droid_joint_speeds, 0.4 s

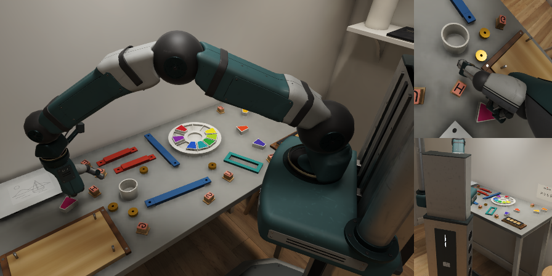R joints -20 60 66 55 -134, 667 186 55, 54 -26 -80, -72 35 -60, 0, tips 92 65 79, 22 42 61, 6 40 64. Torso joints 642. Base. Camera 105 580 672, 29 -75 -60, -92 -38 3

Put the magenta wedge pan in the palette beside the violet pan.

[-0.13, 0.34, -0.61, 0.28, -0.64, 1.00, 0.000, 0.000, 0.000, 0.000, 0.000, 0.000, 0.000, 0.000, 0.000, 0.000, 0.000, 0.000, 0.000]
